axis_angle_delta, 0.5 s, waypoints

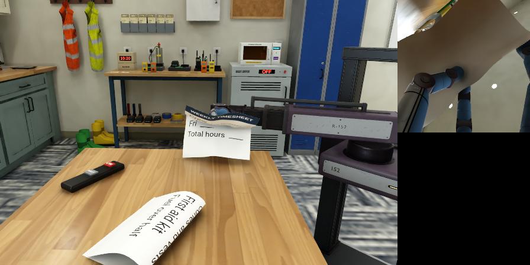R 497 -305 995, 72 69 9, -36 26 90, 50, tips 0 -9 147, 70 40 147, -8 6 148. Camera 1148 289 1260, -65 -69 -31, -73 68 1

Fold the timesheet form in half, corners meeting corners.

position: -1.2 -1.1 -1.3; rotation: -0.65 0.72 -0.22 2.9; gripper: 4.8; thumb: 0.0 0.1 -0.1; index: 0.0 0.0 0.0; middle: 0.2 -0.1 -0.1
